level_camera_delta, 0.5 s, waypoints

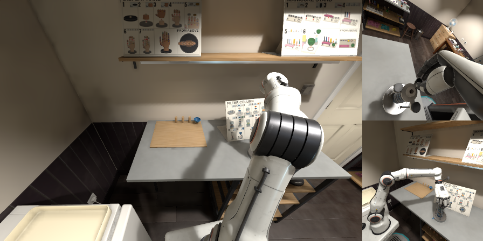R 545 433 484, 3 100 1, 80 -2 -60, 15, tips 22 48 177, 34 84 178, 9 84 178, -14 57 94, -30 56 85. Base. Camera 1553, 0 57 82, 100 0 0

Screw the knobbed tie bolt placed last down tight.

R500509501499563502502t500500500i499500500m499502500r500500500l500500500 B500500500
